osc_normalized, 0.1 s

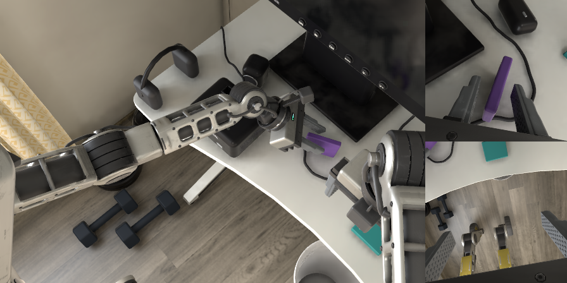R 514 -174 330, 0 0 -100, 0 -100 0, 110. L 682 19 54, 48 -57 -66, -77 -64 0, 40. Camera 266 -195 977, 24 36 -90, 75 -66 -6

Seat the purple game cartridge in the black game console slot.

[0.000, 0.000, 0.000, 0.000, 0.000, 0.000, -1.00, 0.000, 0.000, 0.000, 0.000, 0.000, 0.000, 0.27]
